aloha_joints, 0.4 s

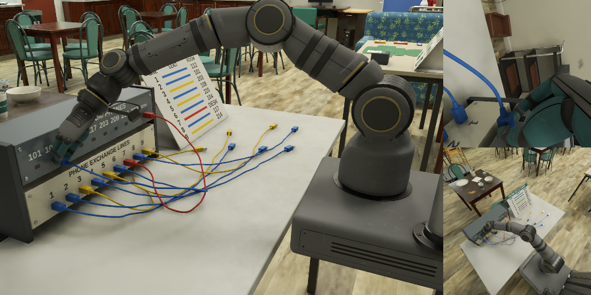R joints 3 52 27 64 24 38 -112, 641 230 977, 51 6 -86, -9 100 1, 4, tips 15 28 104, 13 51 106, 6 38 52. Torso joints 571. Base. Camera 48 768 1312, 37 -84 -39, -91 -40 0
[0.045, 0.914, 0.475, 1.120, 0.422, 0.659, -1.963, 0.06, 0.015, 0.028, 0.104, 0.013, 0.051, 0.106, 0.006, 0.038, 0.052, 0.571, 0.000, 0.000, 0.000]

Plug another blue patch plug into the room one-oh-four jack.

[0.039, 0.929, 0.469, 1.087, 0.416, 0.672, -1.958, 0.00, 0.017, 0.057, 0.090, 0.019, 0.021, 0.090, 0.006, 0.038, 0.053, 0.571, 0.000, 0.000, 0.000]
